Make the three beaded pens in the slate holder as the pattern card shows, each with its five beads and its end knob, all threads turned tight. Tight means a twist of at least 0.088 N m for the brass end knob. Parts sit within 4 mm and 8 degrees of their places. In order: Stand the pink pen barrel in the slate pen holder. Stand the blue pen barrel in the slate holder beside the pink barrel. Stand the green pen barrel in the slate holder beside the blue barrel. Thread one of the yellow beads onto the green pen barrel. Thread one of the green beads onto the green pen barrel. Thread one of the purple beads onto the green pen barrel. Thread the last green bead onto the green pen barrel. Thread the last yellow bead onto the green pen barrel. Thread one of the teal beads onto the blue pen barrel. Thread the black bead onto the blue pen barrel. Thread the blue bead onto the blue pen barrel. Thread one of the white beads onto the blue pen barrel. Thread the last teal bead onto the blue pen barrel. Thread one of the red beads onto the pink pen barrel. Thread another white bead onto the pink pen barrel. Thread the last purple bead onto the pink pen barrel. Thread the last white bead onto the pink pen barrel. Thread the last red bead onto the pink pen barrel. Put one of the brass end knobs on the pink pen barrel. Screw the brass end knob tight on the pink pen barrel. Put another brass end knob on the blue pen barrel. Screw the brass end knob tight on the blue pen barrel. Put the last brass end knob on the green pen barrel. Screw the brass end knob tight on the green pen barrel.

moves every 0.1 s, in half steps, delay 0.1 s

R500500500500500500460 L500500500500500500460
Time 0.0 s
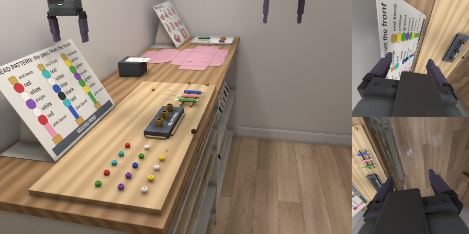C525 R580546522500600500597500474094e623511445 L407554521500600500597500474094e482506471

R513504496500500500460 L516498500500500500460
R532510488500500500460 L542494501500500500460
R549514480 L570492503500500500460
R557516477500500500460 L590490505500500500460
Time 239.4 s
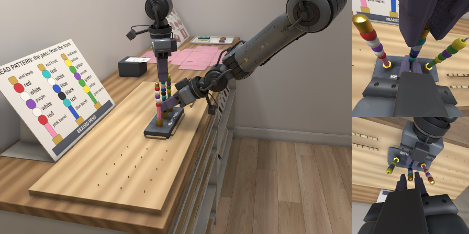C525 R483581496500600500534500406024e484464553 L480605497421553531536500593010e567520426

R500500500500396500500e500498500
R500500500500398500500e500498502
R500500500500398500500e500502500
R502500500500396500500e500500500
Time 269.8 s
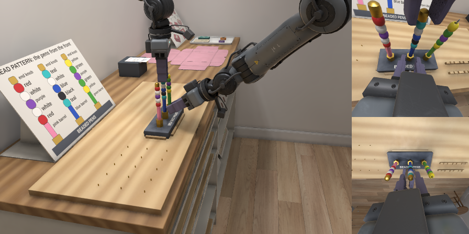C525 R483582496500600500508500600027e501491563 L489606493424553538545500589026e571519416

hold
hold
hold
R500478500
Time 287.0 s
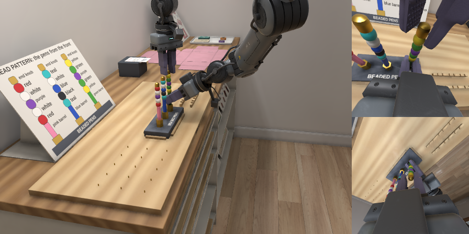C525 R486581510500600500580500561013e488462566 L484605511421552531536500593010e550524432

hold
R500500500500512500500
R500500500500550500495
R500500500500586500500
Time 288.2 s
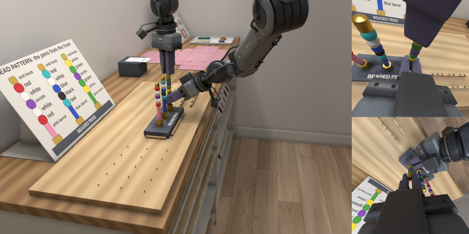C525 R486581510500600500553500415013e498478575 L484605511421552531536500593010e550524432

R500500500500604502500
R500500500500604500500
R500500500500602500500e518522504
R500500498500602500500
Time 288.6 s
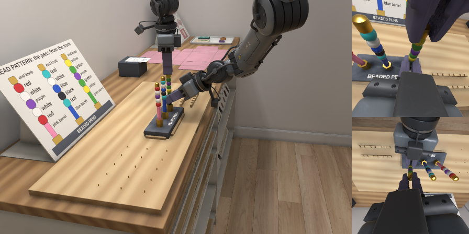C525 R486581510500600500476500403013e503484577 L484605511421552531536500593010e550524432

R500500500500604500500
R500500500500604500500
R500502500500604502500e508508503
R500502498500604502500e502500502
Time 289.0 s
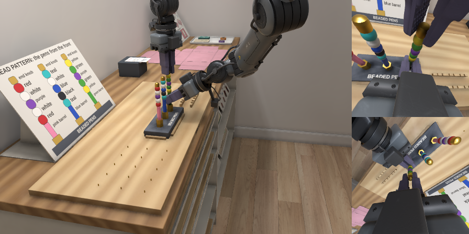C525 R486581510500600500413500450013e507489577 L484605511421552531536500593010e550524432

R500500500500602500500e498498500
R500500500500602500500e500502500
R498500500500604500500e500500500
R500500498500604500500e502502500
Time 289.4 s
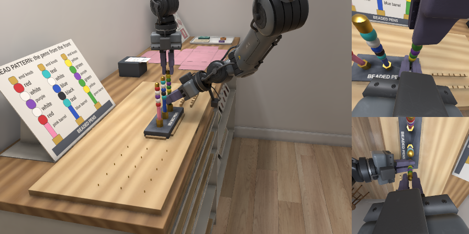C525 R486581511500600500404500527013e507489577 L484605511421552531536500593010e550524432

R500500498500602502500e500498502
R500500498500604502500e502500502
R498500500500604500500e500498502
R498500500500604500500e502502502
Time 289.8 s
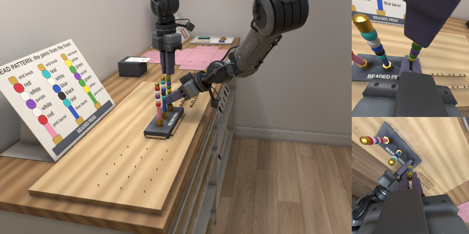C525 R486581510500600500453500588013e507489577 L484605511421552531536500593010e550524432

R500500500500604502500
R500500500500592502500
R500500500500554500500
R498500500500518500500
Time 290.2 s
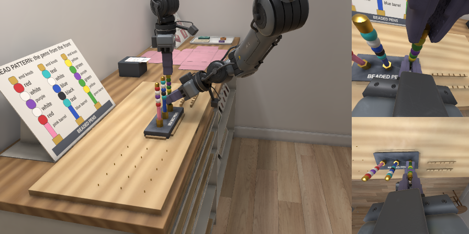C525 R486581510500600500522500598013e509492577 L484605511421552531536500593010e550524432

Re496494501
R500500500
hold
hold
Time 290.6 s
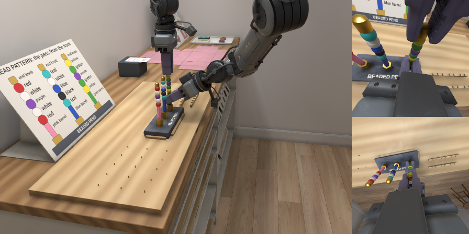C525 R486581510500600500525500597013e509491577 L484605511421553531536500593010e550524432

R500500500500500500511
hold
hold
hold
hold
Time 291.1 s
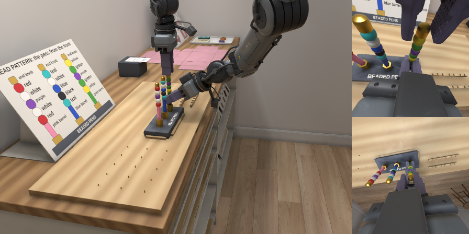C525 R486581510500600500525500597024e509491577 L484605511420552531536500593010e550524432

hold
R500500500500488500500
R500500500500450500500
R502500500500414500500
R502500500500400500500
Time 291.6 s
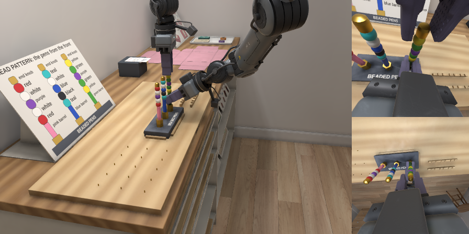C525 R486581510500600500499500600024e507489577 L484605511421552531536500593010e550524432

R500500500500398500500e478472499
R500500500500396500500
R500500500500396500500
R502500500500396498500e478474495
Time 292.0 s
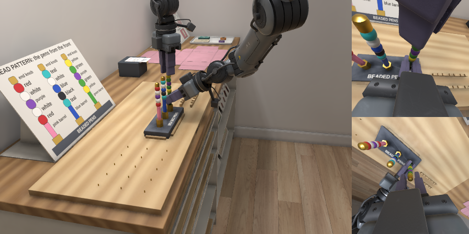C525 R486581510499600500428499569024e503484576 L484605511421552531536500593010e550523432

R502500500500396498500
R500500500500398500500
R502500500500398500500e477470491
R502500500500396500500
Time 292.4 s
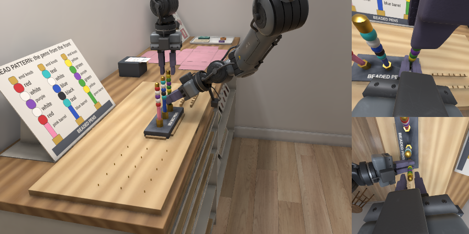C525 R486581510500600500400500496024e498478575 L484605511421552531536500593010e550524432

R500500500500396500500
R500500500500396500500e477466487
R500500500500398500500
R500500500500398500500
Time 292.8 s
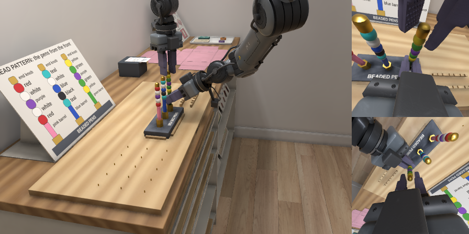C525 R486581510500600500433500425024e493471572 L484605511420552531536500593010e550524432

R502500500500396500500
R500500500500396500500
R500500500500398500500e489482489
R500498500500398500500e495490495
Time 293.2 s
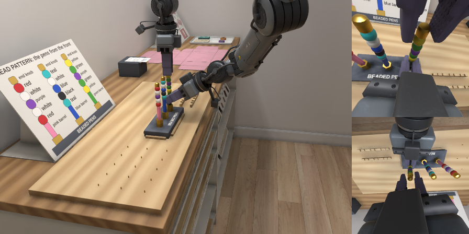C525 R486582510500600500507500400024e489465568 L484605511421552531536500593010e550524432

R502500500500396498500e498496500
R500500500500396500500e500500500
R500500500500398500500e502502502
R500500500500398500500e500500500
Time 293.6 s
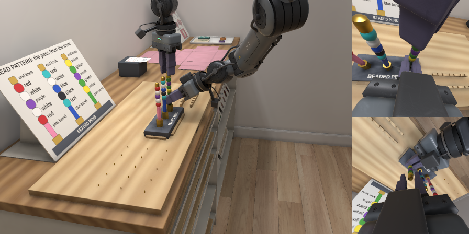C525 R486581510500600500577500436024e489465568 L484605511421552531536500593010e550524432

R500500500500398500500e501500504
R502500500500396500500e498496498
R500500500500396500500e500498500
R500500500500396500500
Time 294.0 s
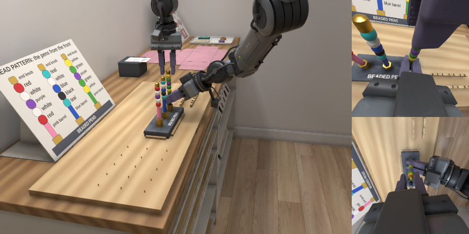C525 R486581510500600500599500510024e489465568 L484605511420552531536500593010e550523432

R502500502500408500500
R500500500500446500500
R500500500500482500500
hold
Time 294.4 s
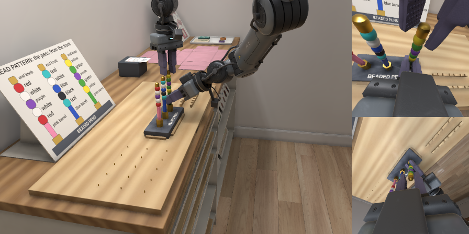C525 R486581510500600500580500560024e487461565 L484605511421552531536500593010e550523432

R502500500500502498485
hold
R500500500500500500500
hold
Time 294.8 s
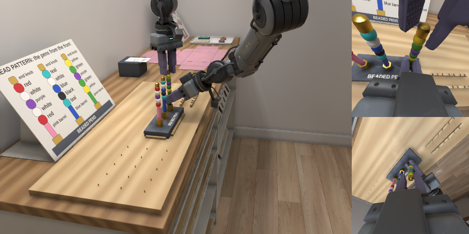C525 R486581510500600500580500560020e487461565 L484605511421552531536500593010e550523432

hold
hold
R500500500500510500495
R500500500500548500500
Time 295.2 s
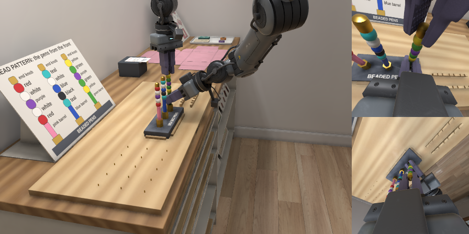C525 R486581510500600500582500558013e487462566 L484605511421553531536500593010e550523432

R500500500500586500500
R500500500500602502500
R500500500500604502500
R500502498500602500500
